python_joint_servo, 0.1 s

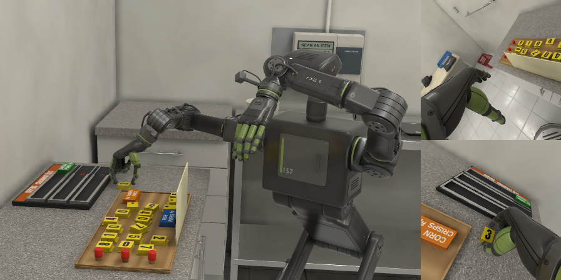R joints 98 104 -86 127 60 -85 87, 356 -500 26, 19 11 -98, 48 -87 -1, 26, tips 15 18 124, 15 76 125, 7 43 74, -10 40 66, -22 39 59. L joints 128 16 -83 95 92 -97 79, 426 -8 238, 0 0 -100, -100 0 0, 96, tips 15 12 123, 21 -106 124, 4 -106 125, -13 -107 122, -28 -104 102. Torso joints 278. Base. Camera 1713 714 671, -81 -53 -27, -55 83 3
right.servo_j([1.710, 1.808, -1.499, 2.212, 1.053, -1.491, 1.517])
right.gripper.move(0.026)
right.move_thumb(0.015, 0.018, 0.124)
right.move_index(0.015, 0.076, 0.125)
right.move_middle(0.007, 0.043, 0.074)
right.move_ring(-0.010, 0.040, 0.066)
right.move_little(-0.022, 0.039, 0.059)
left.servo_j([2.232, 0.286, -1.448, 1.659, 1.598, -1.697, 1.376])
left.gripper.move(0.096)
left.move_thumb(0.015, 0.012, 0.123)
left.move_index(0.021, -0.106, 0.124)
left.move_middle(0.004, -0.106, 0.125)
left.move_ring(-0.013, -0.107, 0.122)
left.move_little(-0.028, -0.104, 0.102)
torso.move(0.278)
base.move(0.000, 0.000, 0.000)

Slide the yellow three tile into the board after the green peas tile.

right.servo_j([1.700, 1.812, -1.511, 2.216, 1.040, -1.474, 1.528])
right.gripper.move(0.019)
right.move_thumb(0.015, 0.024, 0.124)
right.move_index(0.015, 0.072, 0.125)
right.move_middle(0.007, 0.043, 0.073)
